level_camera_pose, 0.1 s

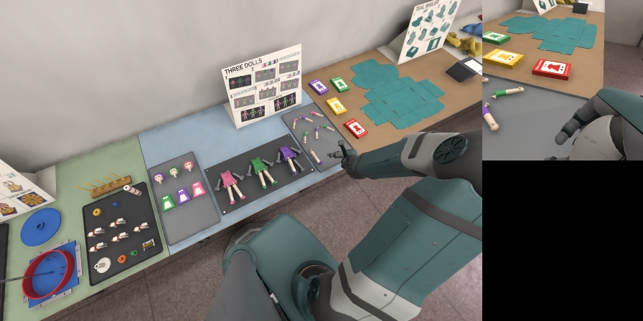R 424 716 352, -31 84 45, 93 17 33, 10, tips 15 29 124, 15 64 125, 6 44 74. Base. Head 53 66. Camera 1601, 0 91 41, 100 0 0
R606679338469584545593517533010t500500500i500500500m500500500 B500500500 E500500

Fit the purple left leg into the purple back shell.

R598684341466584542590518539006t500503499i500497499m500500499
